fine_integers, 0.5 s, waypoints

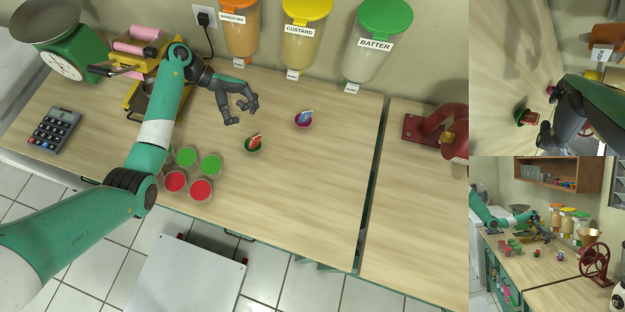R 651 -120 104, -55 -64 -54, 83 -48 -28, 29, tips 24 24 133, 24 93 135, 9 54 93. Camera 251 -293 827, 34 21 -92, 34 -94 -9
65061,-11961,10366,21151,14432,-13435,2888,2441,2420,13295,2438,9250,13530,856,5446,9282

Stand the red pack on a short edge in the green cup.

66305,-10458,12796,21165,14446,-13464,2905,2457,2410,13264,2490,9307,13499,858,5448,9296
